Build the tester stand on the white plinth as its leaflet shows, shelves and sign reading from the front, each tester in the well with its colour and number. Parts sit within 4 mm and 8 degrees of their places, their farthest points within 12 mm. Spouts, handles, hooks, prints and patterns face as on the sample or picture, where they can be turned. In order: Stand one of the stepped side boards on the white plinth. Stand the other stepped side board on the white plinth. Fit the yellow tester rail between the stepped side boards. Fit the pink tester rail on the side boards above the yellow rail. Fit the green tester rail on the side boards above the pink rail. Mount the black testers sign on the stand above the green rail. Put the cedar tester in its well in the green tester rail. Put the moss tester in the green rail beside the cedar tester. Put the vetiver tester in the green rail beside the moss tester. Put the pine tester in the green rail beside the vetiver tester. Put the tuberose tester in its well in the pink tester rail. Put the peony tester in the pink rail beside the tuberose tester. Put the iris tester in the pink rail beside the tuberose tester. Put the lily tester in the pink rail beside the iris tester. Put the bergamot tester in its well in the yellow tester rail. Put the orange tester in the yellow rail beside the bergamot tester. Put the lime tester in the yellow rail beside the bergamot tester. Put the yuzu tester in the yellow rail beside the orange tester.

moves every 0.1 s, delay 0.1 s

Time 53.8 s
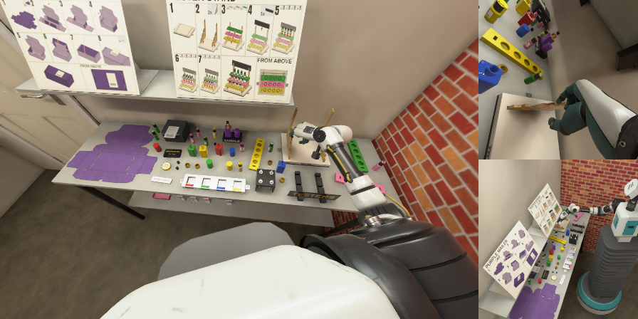C555 R567648387507593536427480566017t515524624i515569625m506544574r490540566l479539559e585613276 E486555

R452510502489533506500t499500500i499500500m500500501l500500501
R454509501490534505500t500508499i501491498m500500498r500501499l500500499
R455509500491535504500t500501500i500499500m500500499r500501500l500500499
R456509498491535502500
R456511496492534501500m500500501l500500501
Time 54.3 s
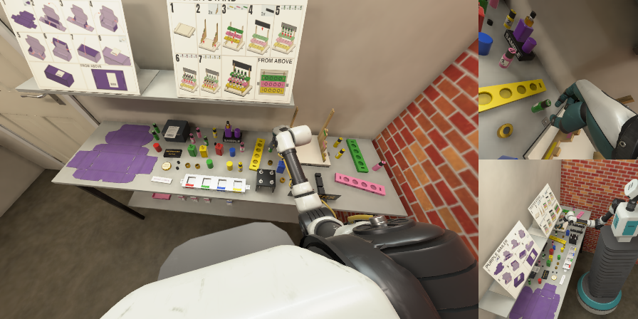C555 R545654387511599513477489597008t515530624i516563625m506544573r490540566l479539559e547625280 E486555

R457512495492532500500
R463514495494527499500
R469514495496523498500
R481514496498514498500
R492512497
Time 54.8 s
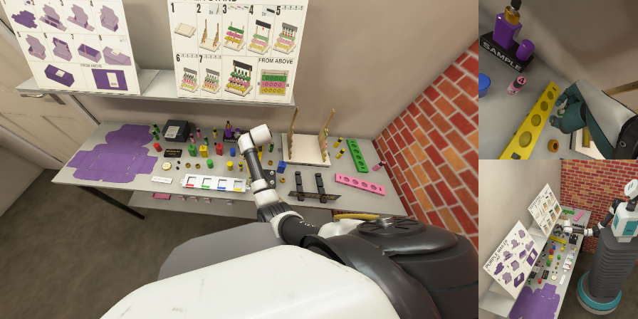C555 R528660384513599498522500598012t515528624i515566626m506544574r490541566l478539560e526622283 E486555

R499508498500501500500
hold
R500499499
hold
hold
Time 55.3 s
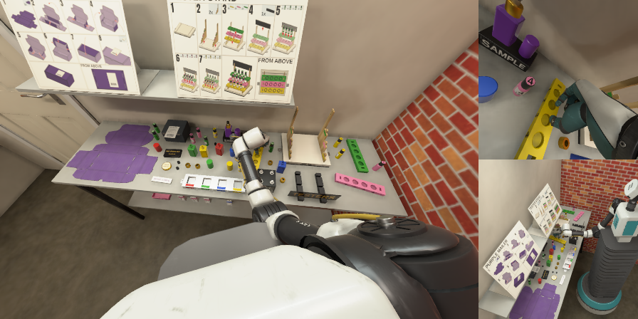C555 R526664384513599496527500596012t515528624i515566626m506544574r490541566l478539560e524621283 E486555

R499504499
R500509500
R500513500
R500513500
R500511499
R500508499
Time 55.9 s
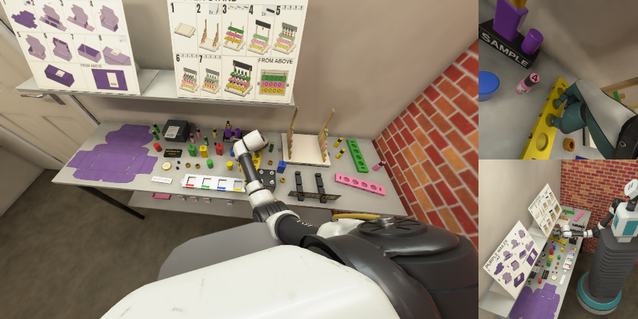C555 R526669384513599496527500596012t515528624i515566626m506544574r490541566l478539560e524621283 E486555

hold
hold
hold
Rt500505500i500496500
hold
R500503498t500506500i500495500
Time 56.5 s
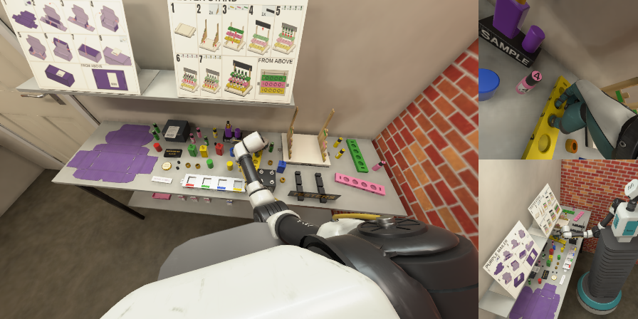C555 R526671385513599497527499596010t514529624i515564626m506544574r490541566l478539560e525621284 E486555

Rt501505500i501494500
Rt501500500i501493500
Ri501492499
Ri501491499
Ri501491499
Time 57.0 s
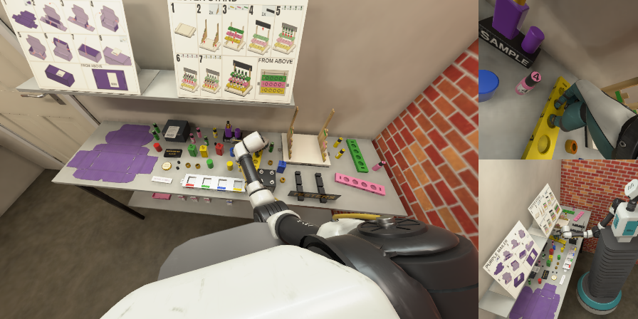C555 R526670385513599497527499596007t515529625i515560626m506544574r490541566l478539560e525621284 E486555

Ri501492499
Rt500507498i501493497r500500499l500500499
Rt501511497i502490495m500500497r500500497l501500497
Rt501513497i502488495
Ri502489496m500500497r500500497
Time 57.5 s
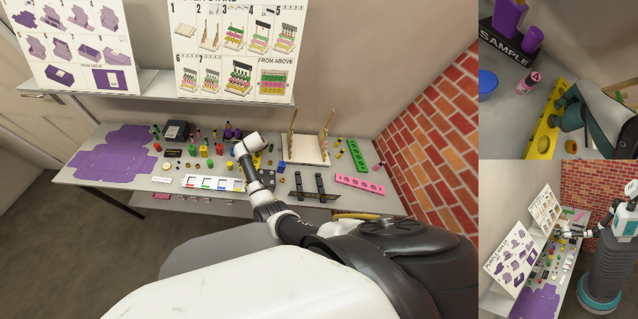C555 R526670385513599497527499596004t515531624i516556626m506544573r490541564l479539558e525621284 E486555

Rt501511497m500500497r500500497l501500497
Rm500500497
Rm500500497r500500497
Rm500500497r500500497l500500498
hold
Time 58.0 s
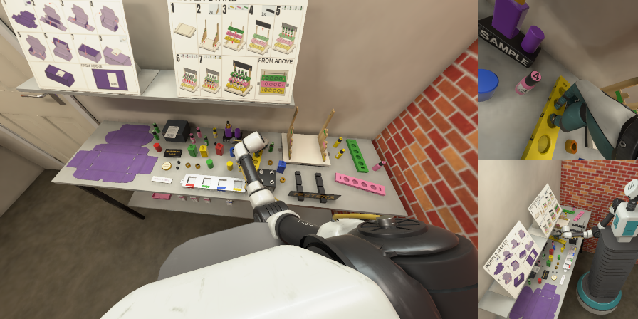C555 R526670385513599497527499596003t515531624i516556626m506544568r491540560l479539554e525621284 E486555

R499499497m500500497r499501497l500501498
R499490497
R502476498499496500500m500500497l500501499
R509461499499489501500
R518456496499480502500t501507498i501492497m500501498r500501499l500501499
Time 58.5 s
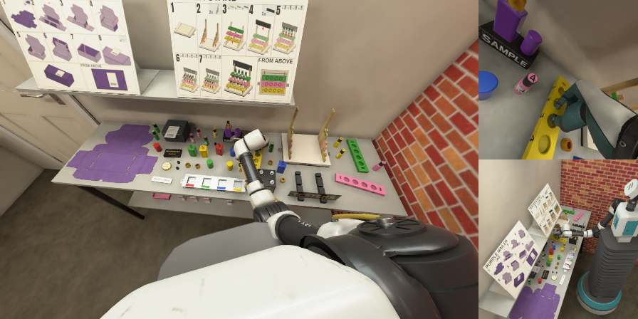C555 R528663384513599496521501598003t515532624i516556626m506544564r490541557l479540552e526622283 E486555

R525459494499472502500t501508498i501491497
R529466493500468502500t501510498i502490497r500501499l500501499
R532474494500467501500t501511497i502489496r500501499
R533481494499467501500
R534485494498467501500
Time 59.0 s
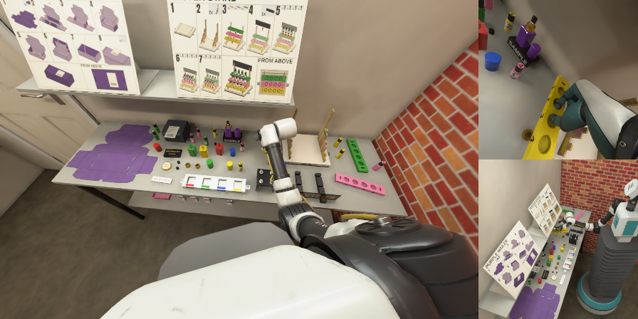C555 R542648382511599502470501595004t515531625i516556626m506545563r490542556l478542551e550623283 E486555

R537488494498466501500
R538490495498467501500
R541492495498467501500
R542493494498467502500
R545494492499467502500
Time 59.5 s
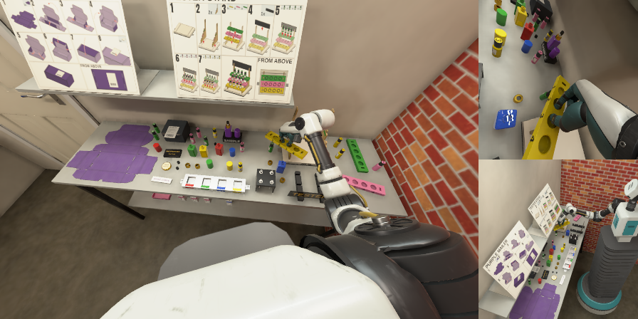C555 R561645379508600504422504563004t515531624i516556626m506545563r490543556l478542551e581611286 E486555

R548496491500467503500
R549500490501469505500
R547505490502472506500
R540510491503477505500
R530515493503483503500
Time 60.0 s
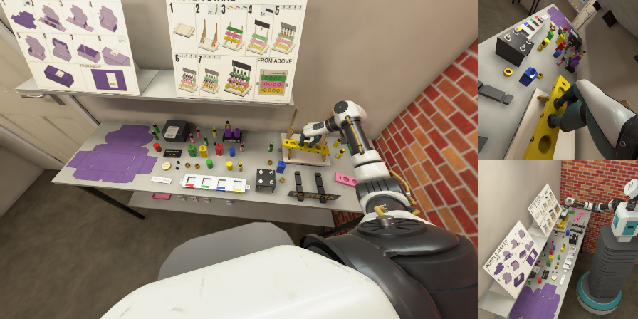C555 R582646375499600508402497521004t515531624i516556626m506545563r490543556l478542551e593598291 E486555

R517517494502489502500
R505514496i501490497
R500508498
hold
hold
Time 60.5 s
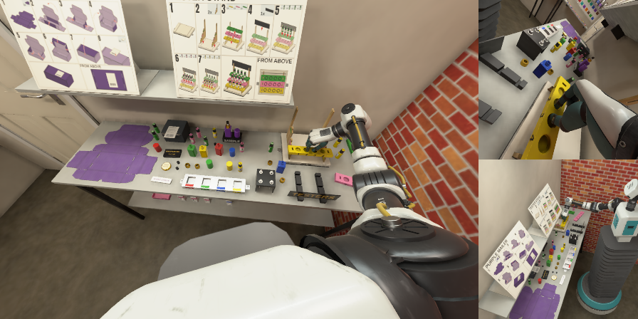C555 R588653374495599510401494508004t515532624i516556626m506545563r490543556l478542551e590596296 E486555

hold
hold
hold
R498503501501501499500
R497508504502502498500
R497512503
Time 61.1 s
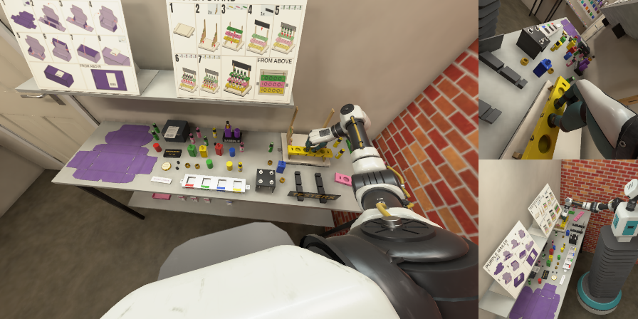C555 R588655375496599511401495510004t515532624i516556626m506545563r490543556l478542551e589597296 E486555

R498511501
R499510499501500500500
R499507499
R499505499
hold
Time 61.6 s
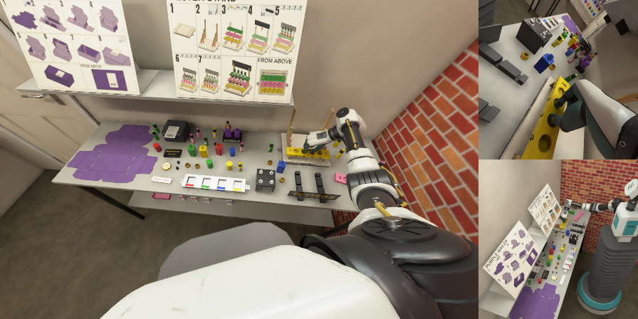C555 R588659376497599512401496510004t515532624i516556626m506545563r490543556l478542551e588598298 E486555

hold
hold
hold
R499498499
R499491499
R499487499
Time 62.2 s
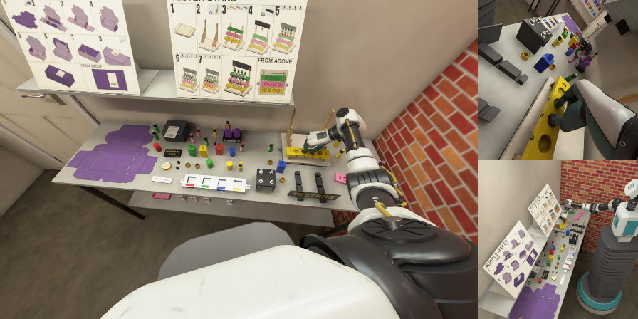C555 R588658376497599512401496510004t515532624i516556626m506545563r490543556l478542551e588597297 E486555

R499485499
R498489498
hold
hold
hold
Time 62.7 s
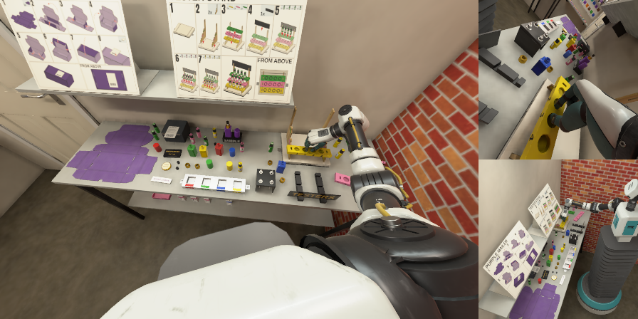C555 R587654375497599512401496510004t515532624i516556626m506545563r490543556l478542551e590597296 E486555

hold
R498502499
R497506499500499500500
R497509499
R497509499
R497509500
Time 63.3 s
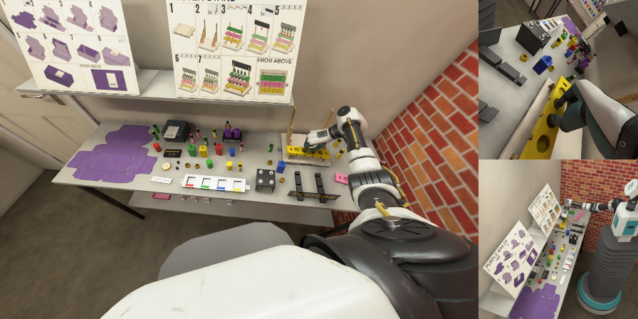C555 R587657376497599512401495509004t516531624i516556626m506545563r490543556l478542551e587598297 E486555

R498506500
hold
hold
hold
R498505499
hold
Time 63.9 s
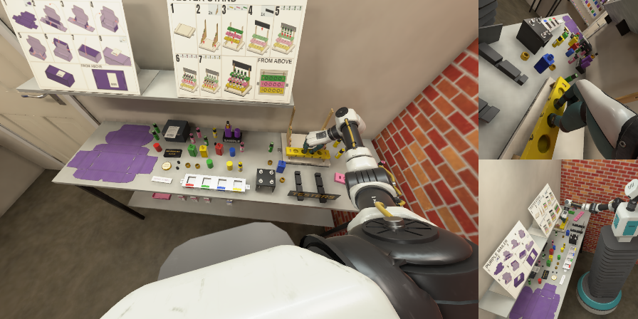C555 R587658376497599512400496509004t516532624i516556626m506545563r490543556l478542551e587597299 E486555

hold
R499505499
R500505499
hold
hold
R499504499
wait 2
R499499500500500500500
hold
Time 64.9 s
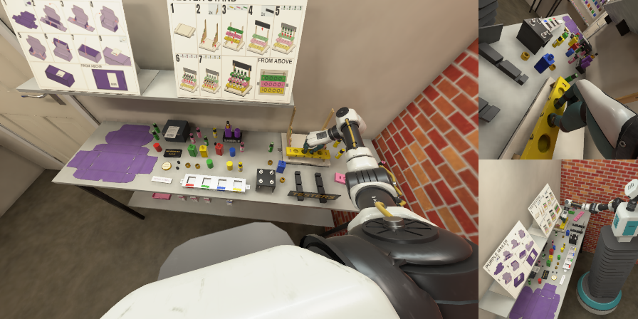C555 R588658376497599512400496509004t516532624i516556626m506545563r490543556l478542551e587597299 E486555

hold
hold
R499498499
hold
hold
hold
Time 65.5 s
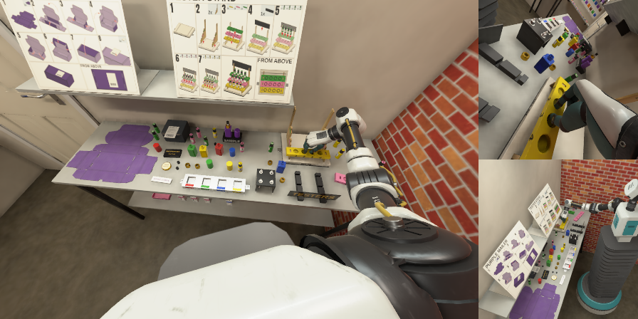C555 R587658376497599512400496509004t516532624i516556626m506545563r490543556l478542551e587597298 E486555

R499498499
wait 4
Rt499506499i501494498
Rt500501500i500499500
Rt500498500i500502500
Rt500496500i499504500
Rt500493500i499511499m500500502r500499502l500499501
Rt499492500i499510499m500498504r500499504l500499504
Rt499493500i499506499m500499504l500499503
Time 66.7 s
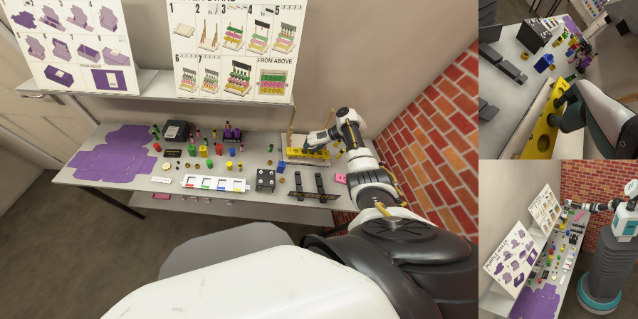C555 R588658376497599512400496509012t516527624i515563626m507545564r490542557l478541551e587597297 E486555

Rt499495500i500501500m500499507r500499506l501499505
R499497498i500499500l500500503
R499494498m500501504r500499505l500500503
R499490498t500501500m500500502r500500502l500500502
R499485498t500506500i500499500m500500502r500500502
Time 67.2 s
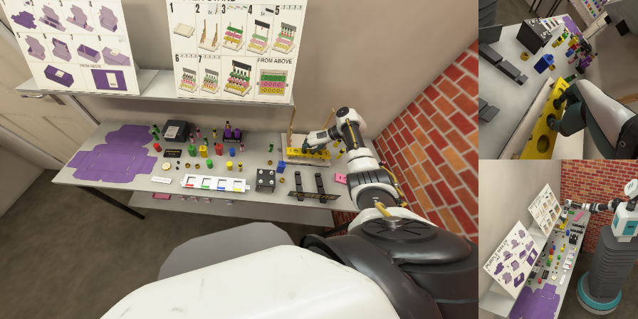C555 R587657376497599512400496509019t515521624i515567625m507544571r490540564l478540557e588597297 E486555

R499483498
R499485498t500505500m499500502l501500501
R499490498
Rm500500501l500499501
R499497499l500499501
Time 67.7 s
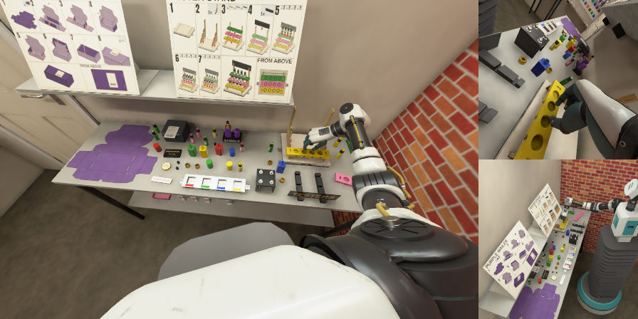C555 R587652375497599512400496509012t515527624i515566626m506543574r490540566l479540559e591596295 E486555

hold
hold
R503497497500506500500t500495500i500505500
R508496495499512500500t500483500i500516500
R516495493499519500500t500482500i500518500
R519494492499523500500t500486500
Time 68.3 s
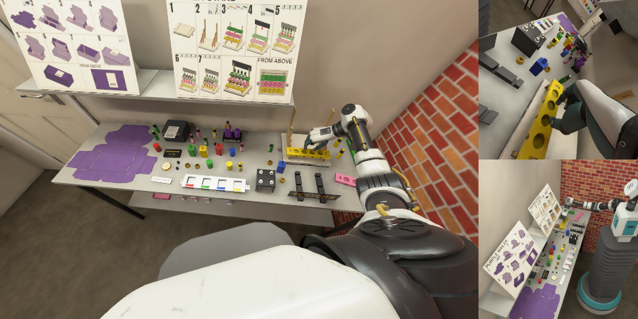C555 R589651375498599511401496517020t515522625i515572626m507543574r490540566l479539560e594596292 E486555

R519494492499524500500
R515494493499520500500
R510495495499514500500
R506496496499509500500
R502497498500505500500
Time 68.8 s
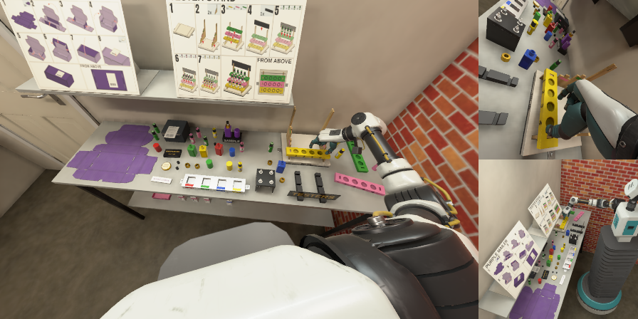C555 R598649372502600509414497550041t515508624i515585626m507543574r490540566l479539560e606591280 E486555

hold
hold
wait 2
B500500499
B500500490
B500500473
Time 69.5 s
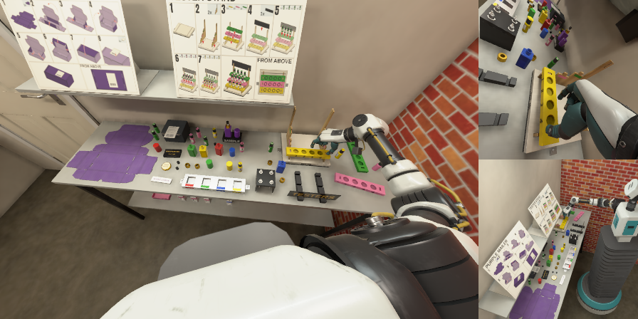C555 R598649372502600509415497553041t515508624i515585626m507543574r490540566l479539560e607590278 E486555

B500499455
B500499443
B500499440
B501499443
B501499454
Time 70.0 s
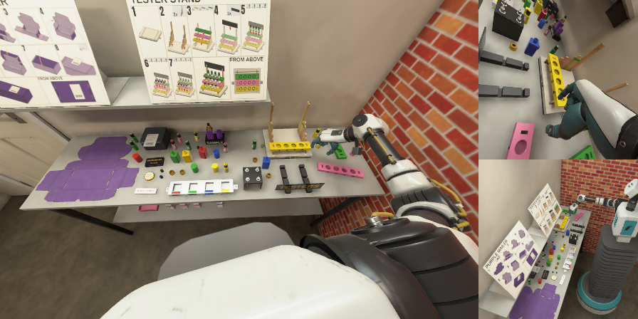C555 R598649371502600509415497553041t515508624i515585626m507543574r490540566l479539560e606590279 E486555

B500500471
hold
hold
hold
hold
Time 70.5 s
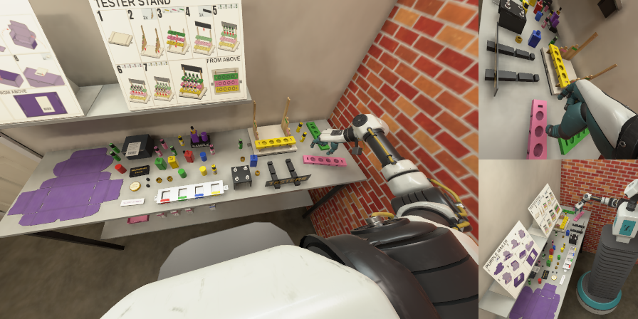C555 R598649372502600509415497553041t515508624i515585626m507543574r490540566l479539560e607590279 E486555

hold
hold
R501500500499506500500
R503502501498512500500
R507504502497520499500
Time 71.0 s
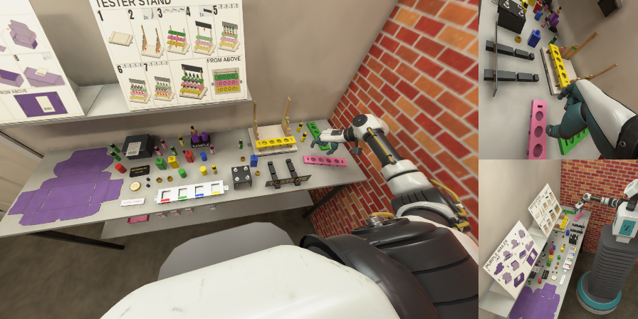C555 R599650372502600508418497557041t515508624i515585626m507543574r490540566l479539560e607590278 E486555

R510505503497526499500
R513507502497531500500
R515508501497533500500
R516509500498534501500
R515509499499534501500
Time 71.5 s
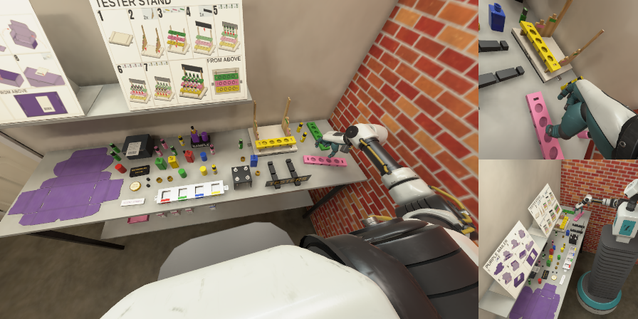C555 R605654373504600501454502589041t515508624i515585626m507543574r490540566l479539560e608592273 E486555

R515510498500533502500
R514511497501531502500
R512514496501526502500
R509516497501520502500
R505515498501512501500
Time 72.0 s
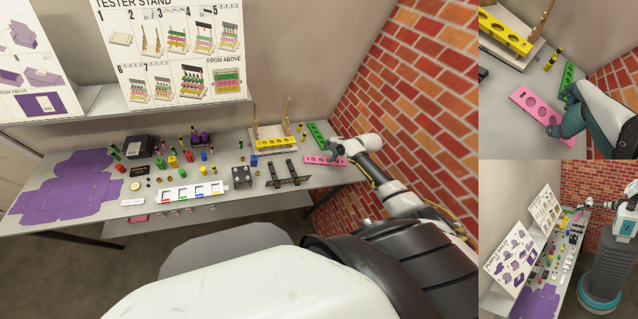C555 R613660372501600500503500600041t515508624i515585626m507543574r490540566l479539560e605598268 E486555

R501512499
R499506500
hold
hold
R498498499
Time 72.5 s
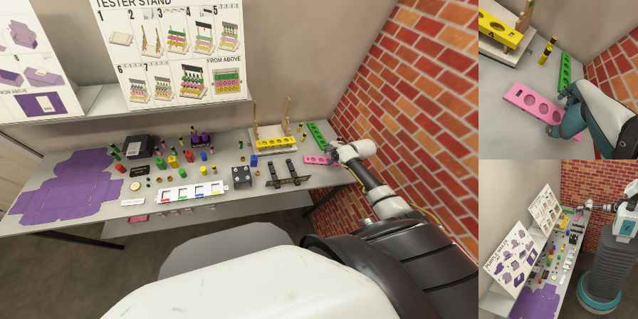C555 R614665371500600500510500600041t515508624i515585626m507543574r490540566l479539560e602601268 E486555

hold
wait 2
R499507499
R499514499
R499517499
R499513500
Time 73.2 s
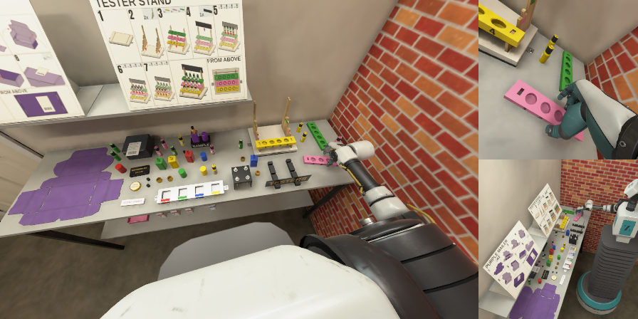C555 R614669371500600500510500600041t515508624i515585626m507543574r490540566l479539560e599604269 E486555

R499506500
R498501499
hold
hold
hold
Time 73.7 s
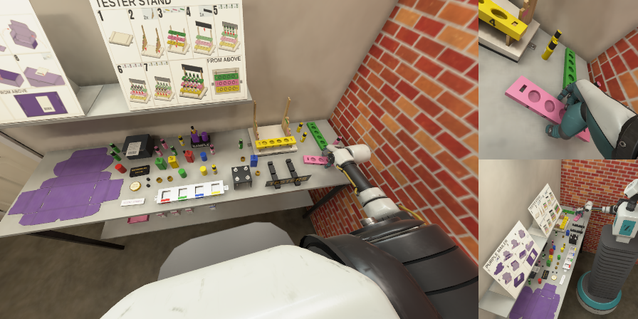C555 R613672371500600500510500600041t515508624i515585626m507543574r490540566l479539560e598605269 E486555

Rt500506500i500495500
hold
Rt500506500
Rt500504500i500495500
Rt500503500i500495500
Rt500503500i500495500
